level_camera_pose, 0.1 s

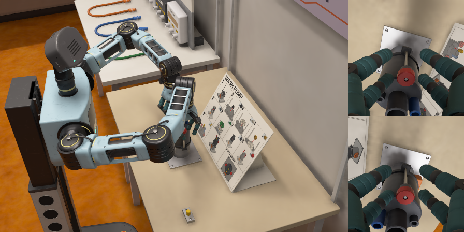R 3 1101 1276, 0 100 0, -84 0 -55, 33, tips 19 -25 131, 19 24 131, -19 24 131, -19 -25 131. L -49 1100 1408, 0 100 0, 84 0 55, 33, tips 19 24 131, 19 -24 131, -19 -24 131, -19 25 131. Base. Camera 1277, -3 62 78, 100 4 0
R501775569500600500416500445033t500500500i500500500m500500500r500500500 L488775602500600500584500555033t500500500i500500500m500500500r500500500 B500500500

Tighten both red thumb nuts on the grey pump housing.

R501775570500600500418500442033m500499500 L487775602499600500582501557033
